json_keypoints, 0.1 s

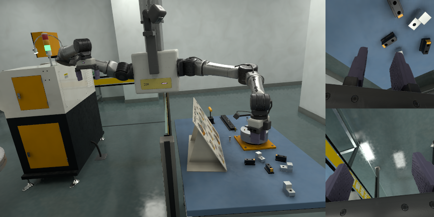R 364 -325 463, 0 0 -100, 0 -100 0, 94. L 559 533 167, 0 0 -100, -74 68 0, 38. Base. Camera 1501 273 628, -94 -16 -30, -14 99 -9
{"right": {"points": [364.1, -324.6, 583.1, 364.0, -267.7, 463.1, 364.0, -381.7, 463.1]}, "left": {"points": [558.6, 532.9, 287.2, 537.4, 552.5, 167.1, 580.4, 513.2, 167.2]}, "base": [0.0, 0.0, 0.000]}

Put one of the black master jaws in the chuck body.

{"right": {"points": [364.4, -324.5, 583.2, 364.3, -267.5, 463.2, 364.4, -381.5, 463.2]}, "left": {"points": [554.2, 532.4, 278.2, 534.1, 548.8, 158.1, 574.8, 515.9, 158.2]}, "base": [0.0, 0.1, 0.000]}
